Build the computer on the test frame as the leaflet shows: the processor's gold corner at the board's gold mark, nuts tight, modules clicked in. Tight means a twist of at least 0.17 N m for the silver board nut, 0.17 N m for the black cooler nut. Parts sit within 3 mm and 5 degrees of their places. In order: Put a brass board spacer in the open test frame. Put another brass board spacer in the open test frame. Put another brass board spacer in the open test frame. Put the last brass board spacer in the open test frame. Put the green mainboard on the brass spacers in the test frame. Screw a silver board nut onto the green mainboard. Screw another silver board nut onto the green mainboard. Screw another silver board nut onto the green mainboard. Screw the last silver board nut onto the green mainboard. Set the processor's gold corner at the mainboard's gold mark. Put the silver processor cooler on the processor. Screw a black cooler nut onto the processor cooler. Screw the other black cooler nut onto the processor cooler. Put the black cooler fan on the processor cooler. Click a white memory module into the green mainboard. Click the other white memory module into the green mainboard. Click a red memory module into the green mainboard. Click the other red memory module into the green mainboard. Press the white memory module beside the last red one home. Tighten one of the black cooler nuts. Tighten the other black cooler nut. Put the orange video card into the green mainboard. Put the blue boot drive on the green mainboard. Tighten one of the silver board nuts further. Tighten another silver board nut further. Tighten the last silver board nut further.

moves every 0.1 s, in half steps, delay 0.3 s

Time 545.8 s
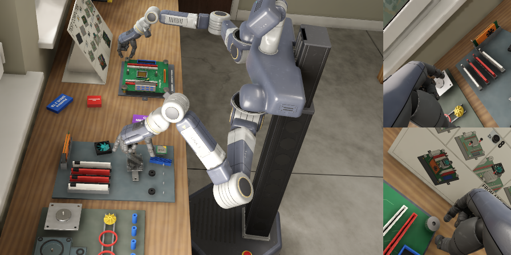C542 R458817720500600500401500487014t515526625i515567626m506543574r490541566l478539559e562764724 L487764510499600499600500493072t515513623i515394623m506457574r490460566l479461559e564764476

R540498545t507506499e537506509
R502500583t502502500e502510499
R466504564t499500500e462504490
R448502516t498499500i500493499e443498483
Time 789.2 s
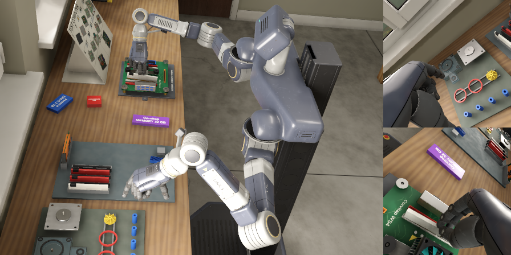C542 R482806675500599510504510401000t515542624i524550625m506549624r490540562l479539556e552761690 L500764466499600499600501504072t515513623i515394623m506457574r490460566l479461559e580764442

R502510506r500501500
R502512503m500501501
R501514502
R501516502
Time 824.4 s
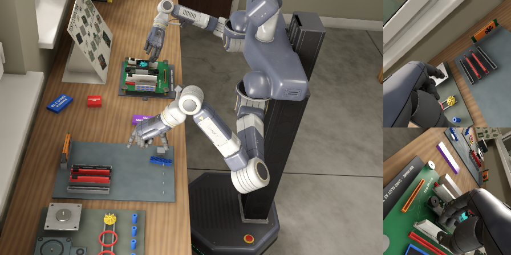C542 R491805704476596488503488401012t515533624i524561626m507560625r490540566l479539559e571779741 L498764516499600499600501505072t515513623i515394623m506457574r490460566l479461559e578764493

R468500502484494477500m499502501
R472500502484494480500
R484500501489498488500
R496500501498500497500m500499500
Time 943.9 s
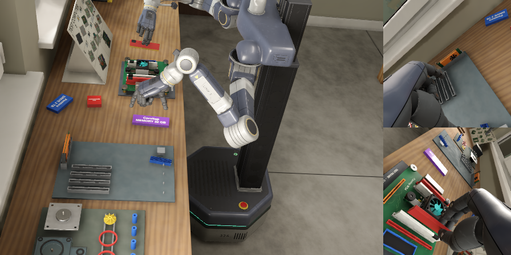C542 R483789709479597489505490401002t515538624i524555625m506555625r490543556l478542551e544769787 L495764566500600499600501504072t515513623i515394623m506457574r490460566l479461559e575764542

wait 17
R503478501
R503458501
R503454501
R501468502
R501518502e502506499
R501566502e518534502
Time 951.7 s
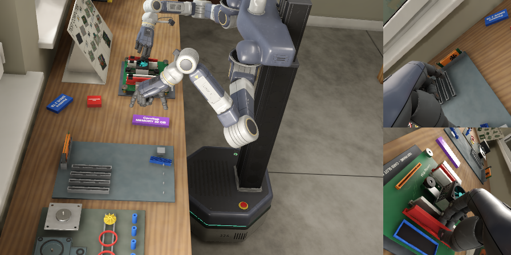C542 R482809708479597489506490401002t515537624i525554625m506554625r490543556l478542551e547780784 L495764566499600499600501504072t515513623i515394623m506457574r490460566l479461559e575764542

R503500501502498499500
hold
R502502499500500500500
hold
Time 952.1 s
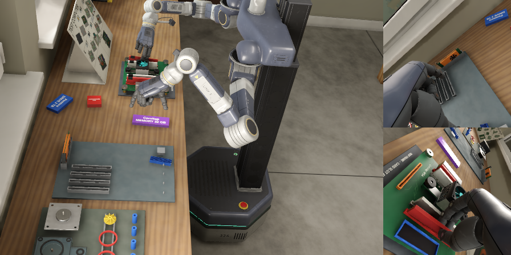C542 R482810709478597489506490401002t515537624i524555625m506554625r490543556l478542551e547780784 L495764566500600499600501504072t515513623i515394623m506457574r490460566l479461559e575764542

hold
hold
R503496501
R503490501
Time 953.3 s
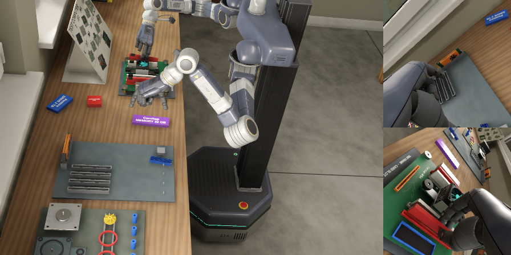C542 R482807709479597490506491401002t515538624i524555625m506554625r490543556l478542551e546778785 L495764566499600499600501504072t515513623i515394623m506457574r490460566l479461559e575764542

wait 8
R503498501
hold
hold
hold
hold
hold
hold
hold
R500500500
R499504498500498500500
R497508499497496499500
R498508501
R499508503497498499500
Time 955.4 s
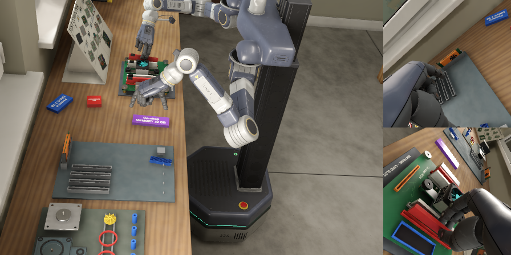C542 R482807708479597489507491401002t515538624i524555625m506554625r490543556l478542551e546778784 L495764566499600499600501504072t515513623i515394623m506457574r490460566l479461559e575764542

R501508502
R503506501
R504504499
hold
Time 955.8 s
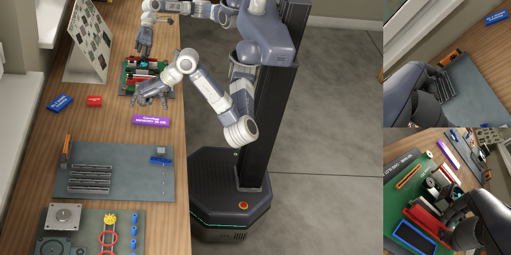C542 R481809708480597487509489401002t515538624i524555625m506554625r490543556l478542551e546780784 L495764566499600499600501504072t515513623i515394623m506457574r490460566l479461559e575764542

R503502501
hold
hold
hold
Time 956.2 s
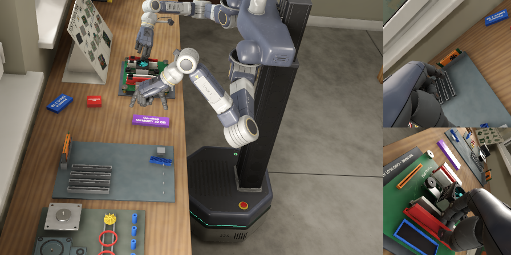C542 R481810708479597487509489401002t515538624i524555625m506554625r490543556l478542551e547781784 L495764566499600499600501504072t515513623i515394623m506457574r490460566l479461559e575764542

hold
hold
hold
Rt501516495i498492497
hold
hold
R503502501
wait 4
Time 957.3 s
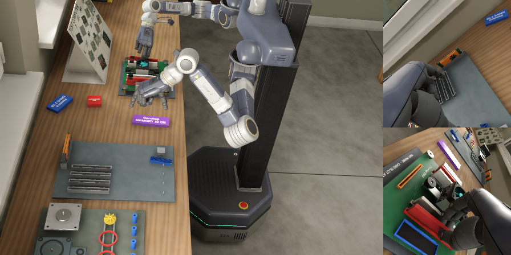C542 R482810708479597487509489401002t515538624i524555625m506554625r490543556l478542551e547781784 L495764566499600499600501504072t515513623i515394623m506457574r490460566l479461559e575764542

hold
hold
hold
hold
hold
hold
hold
hold
hold
hold
hold
hold
hold
hold
hold
hold
hold
hold
hold
Rt501516494i498493497m499492496
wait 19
Rt501511496i499495498m500495497
Rt500503499i500498499m500498499
Rt500499500i500501500m500501500
Rt500498500i500502500m500502500
R503502501t500497500i500504500m500504500
Rt500497500
Ri500504500m500503500
hold
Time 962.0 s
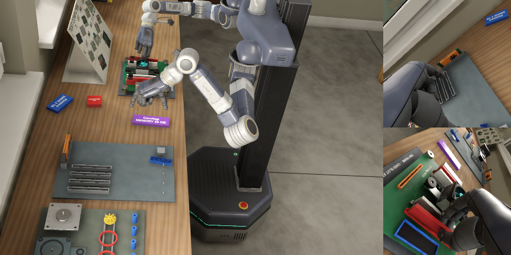C542 R482810708480597487509489401006t514535624i523556625m506556625r490543556l478542551e547781784 L495764566499600499600501504072t515513623i515394623m506457574r490460566l479461559e575764542

Ri500503501m500502501
R502500499i500503501
hold
hold
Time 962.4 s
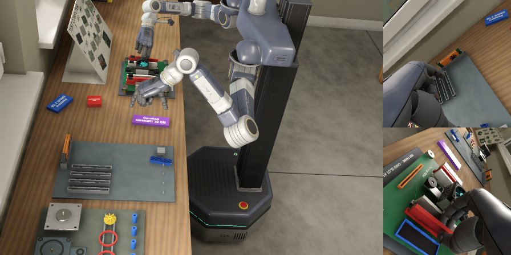C542 R482810709480597487509489401011t514533624i523559624m506559625r490543556l478542551e547781784 L495764566499600499600501504072t515513623i515394623m506457574r490460566l479461559e575764542

hold
Ri501502501m499501500
hold
hold
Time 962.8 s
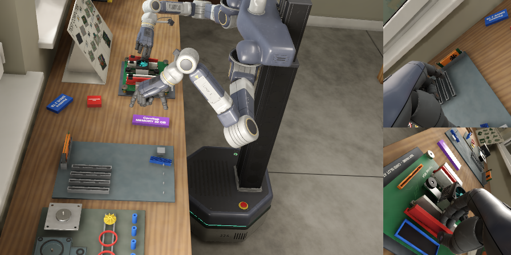C542 R482810708480597487509489401012t514533624i523560625m506560625r490543556l478542551e547781784 L495764566499600499600501504072t515513623i515394623m506457574r490460566l479461559e575764542

Rm501500500
Ri500502500m501499500
hold
hold
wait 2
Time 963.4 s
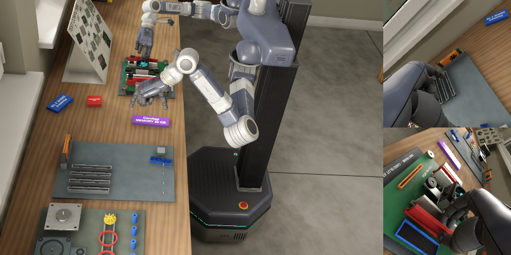C542 R482810708480597487509489401012t514533624i523560625m506559625r490543556l478542551e547781784 L495764566499600499600501504072t515513623i515394623m506457574r490460566l479461559e575764542

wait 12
Ri500502501
R503498501
R503488501502500499500
R500478500503500498500i501501501
R498478501507502488500i500499500m500501500r500499502l500499501
R497482499512504478500r500498504l500499504
R495486496515504476500i500499499r500498507l501498506e449450488
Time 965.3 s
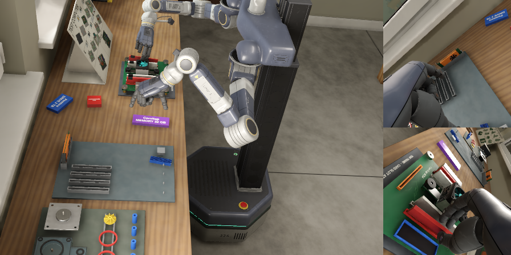C542 R482808708481597488509490401013t514533624i523562626m506559625r490543556l478542551e546779784 L495764566500600499600501504072t515513623i515394623m506457574r490460566l479461559e575764542

R493490493515504476500l501500504
R497494495509502484500t501500500l500500502
Rr500500502l500500502
Rr500500502
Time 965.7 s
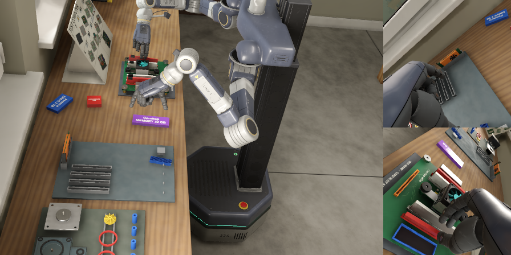C542 R481805708498600499505499400012t514533624i524560625m506560625r490541562l478540556e536770782 L495764566500600499600501504072t515513623i515394623m506457574r490460566l479461559e575764542

Rr500500502
Rr500500502l501500501
Rl501500501
hold
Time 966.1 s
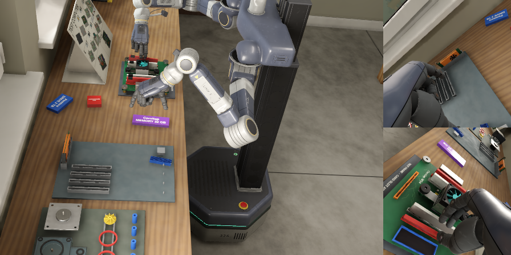C542 R481805708500600500505500400012t515533624i524560625m506560625r490541565l478540558e534769781 L495764566499600499600501504072t515513623i515394623m506457574r490460566l479461559e575764542

Rl500499501
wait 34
Rt500501500
Rt500505500i500496500m500495500
hold
Rt500505500i500495500
Rt500505500i500495500m500495500
Rt500505500i500495500m500495500
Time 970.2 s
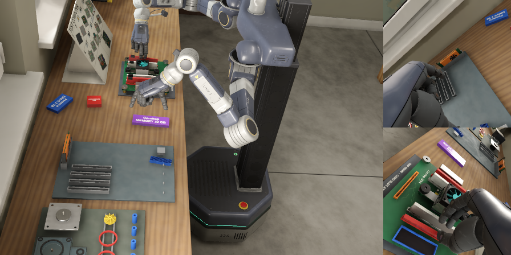C542 R481805708500600500505500400006t515536625i524558625m506557625r490541566l478539559e534769781 L495764566499600499600501504072t515513623i515394623m506457574r490460566l479461559e575764542

Rt500505500i500495500
R502500503t500506498i499497499m500497499
R502502506t501513495i498493498m500494497r500500498l501501498
R501504509t502521491i497490496m499491495r500500497
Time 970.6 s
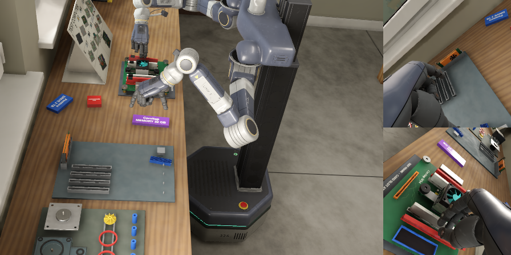C542 R481805708500600500505500400000t515541625i524552626m506552625r490541566l478539559e534769781 L495764566499600499600501504072t515513623i515394623m506457574r490460566l479461559e575764542

R502504511t501511496i499494498m500495497l501501497
R503506508t500502499i500498499m500499499r500500497
R502506503r500500497l500500498
R502506499t500503499m500499500l500500498
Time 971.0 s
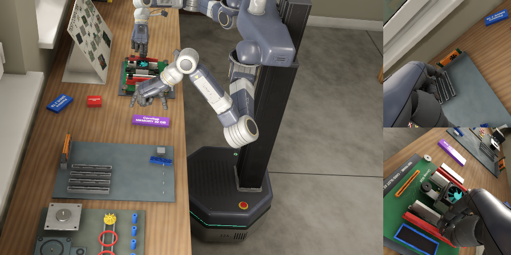C542 R481805709500600500505500400000t515545624i524551625m505550625r490541563l479540557e535770781 L495764566499600499600501504072t515513623i515394623m506457574r490460566l479461559e575764542

R502504496r500501498
R502504492t500504499m500500501
R503504491m500501501r500501500
R503506493
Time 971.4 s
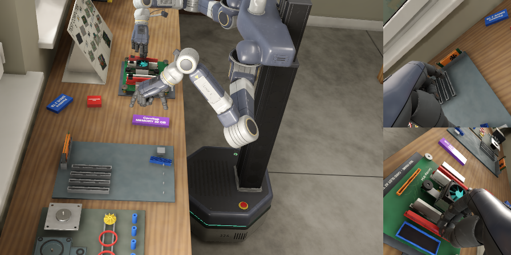C542 R481806709500600500504500400000t515542624i524551625m506549624r490541560l479540555e536770781 L495764566499600499600501504072t515513623i515394623m506457574r490460566l479461559e575764542

R503510498
R503514501t500507497i499497499m500500501l500500501
R503516501t501508497m500499500
R501520502t501510497i499496499
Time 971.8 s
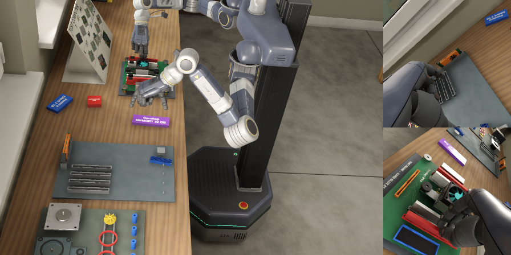C542 R481807708500600500505500400000t515542624i524551625m506549623r490542560l479540554e535771781 L495764566499600499600501504072t515513623i515394623m506457574r490460566l479461559e575764542

R502522503t501512496i499496498m500498500l501500500
R504524502t501513496
R504526502t501514495i498495498m500497500r500500499l500500499
R504530502
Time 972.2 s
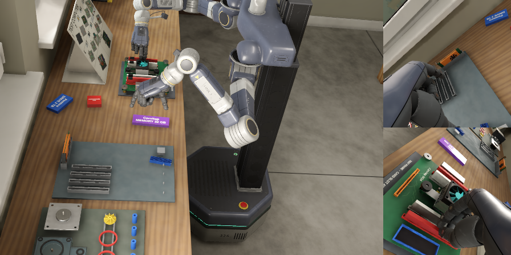C542 R481807708499600499504499400000t515542624i524550625m506548623r490542560l478540555e535771781 L495764566499600499600501504072t515513623i515394623m506457574r490460566l479461559e575764542

R504526502t502515494i498494498m500496499r500500498l500501498
R504528502t502516494
Rt502517493i498493497
Rt502519493m500495498r500501499l500500499
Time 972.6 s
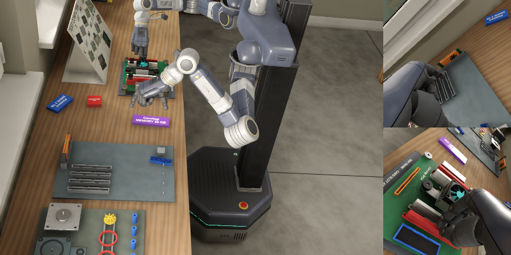C542 R481808708499600499504499400000t515543624i523550625m506548623r490542559l478540554e535772781 L495764566499600499600501504072t515513623i515394623m506457574r490460566l479461559e575764542

Rt502520492r500501498
Rt503521491i498492496m500494497
hold
Rl500501499
Rr499501499
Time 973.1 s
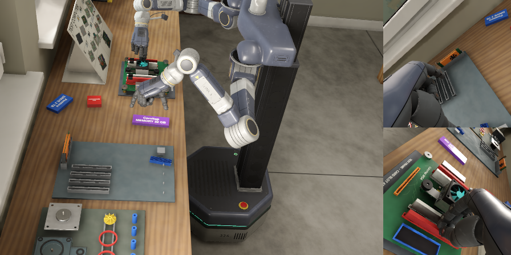C542 R481808708499600499504499400000t515543624i523550625m506548623r490542557l478541552e535772781 L495764566499600499600501504072t515513623i515394623m506457574r490460566l479461559e575764542

Rm498494498
hold
hold
R504528502
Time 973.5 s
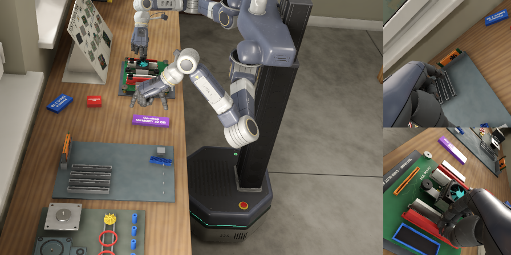C542 R480809708499600499504499400000t515543624i524550625m507548622r490543556l478542551e535772780 L495764566499600499600501504072t515513623i515394623m506457574r490460566l479461559e575764542

hold
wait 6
R504518502e504500502
R504508502
R504498502
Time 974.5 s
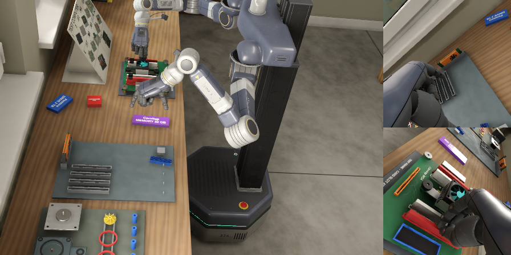C542 R481809708499600499504499400000t514544624i524550625m505548623r489543556l478542551e535772781 L495764566499600499600501504072t515513623i515394623m506457574r490460566l479461559e575764542

R504488502
R506480501
R503476501
R501486502
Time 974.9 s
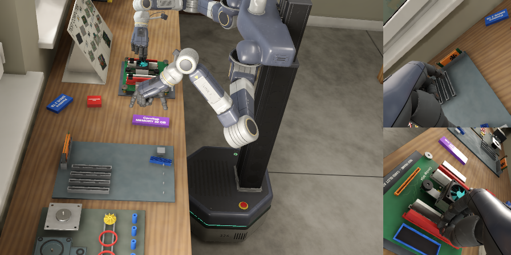C542 R481808708500600500505500400000t515545624i524550625m505548623r489543556l478542551e535771781 L495764566500600499600500504072t515513623i515394623m506457574r490460566l479461559e575764542

hold
hold
R503500501
hold
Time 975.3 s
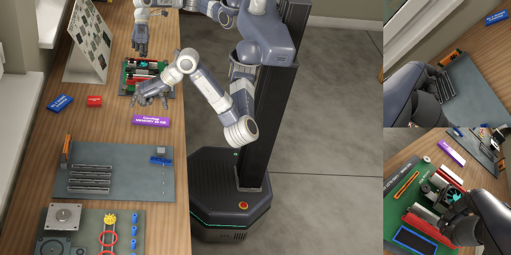C542 R481804708500600500505500400000t515545623i524550625m505548624r489543556l478542551e535769781 L495764566499600499600501504072t515513623i515394623m506457574r490460566l479461559e575763542

Rt502518492r500500499l500500499
Rt501509496i499496499m500498499r500501498l500501498
Rt500501499i500500501m500502501
Rr500500501l501499501
Rt500501499i500499499r500498503l501498503
Rr500498504l501498504
Rr500499503l501499503
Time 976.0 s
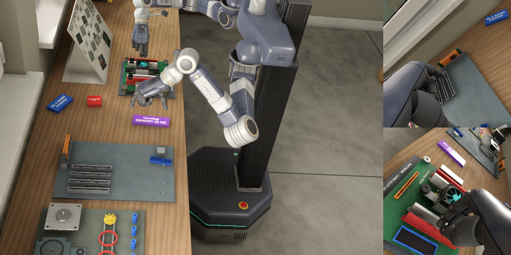C542 R481804708500600500505500400000t515544624i524552626m505550624r490544555l477543550e535769781 L495764566500600499600501504072t515513623i515394623m506457574r490460566l479461559e575764542

Rr500499502
Ri499499500r500500502l501500501
hold
Rr500500501
